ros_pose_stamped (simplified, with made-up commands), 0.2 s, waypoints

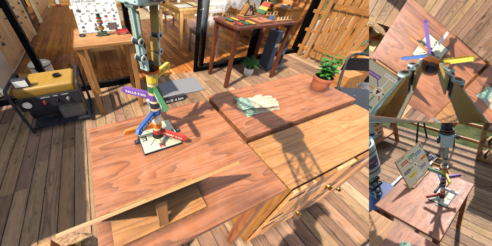R 920 7 370, 0 -1 -100, 51 -86 1, 43. Base. Camera 350 144 617, 67 -32 -68, -41 -91 3
pose: {position: {x: 0.9199, y: 0.0070, z: 0.3697}, orientation: {x: 0.965, y: 0.263, z: 0.000, w: 0.003}}
gripper: {position: 0.0434}
base: {forward: 0.0000, left: 0.0000, turn_left: 0.000}

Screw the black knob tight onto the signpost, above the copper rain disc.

pose: {position: {x: 0.9199, y: 0.0068, z: 0.3699}, orientation: {x: 0.965, y: 0.263, z: 0.000, w: 0.003}}
gripper: {position: 0.0463}
base: {forward: 0.0001, left: 0.0001, turn_left: 0.000}
